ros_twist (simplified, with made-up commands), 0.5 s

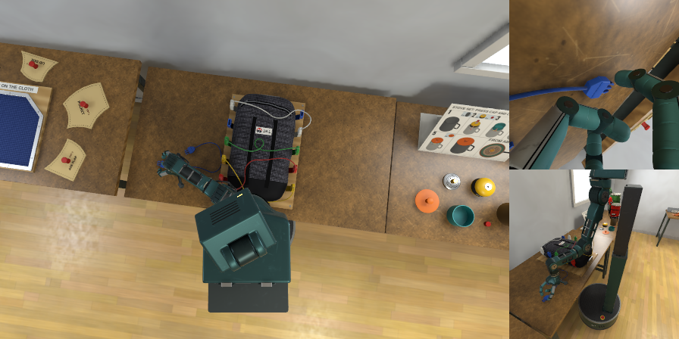R 313 411 18, 15 63 -76, 18 74 64, 52, tips 0 30 106, 32 18 153, -32 18 153. Base. Camera 104 -27 1524, 12 1 -99, 0 -100 -1

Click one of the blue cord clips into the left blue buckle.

twist: {linear: {x: 0.000, y: 0.001, z: -0.017}, angular: {x: 0.00, y: 0.00, z: 0.00}}
gripper: {position: 0.052}
thumb: {thumb_x: 0.000, thumb_y: 0.000, thumb_z: 0.000}
index: {index_x: 0.000, index_y: 0.000, index_z: 0.000}
middle: {middle_x: 0.000, middle_y: 0.000, middle_z: 0.000}
cmd_vel: {linear: {x: 0.000, y: 0.000}, angular: {z: 0.000}}
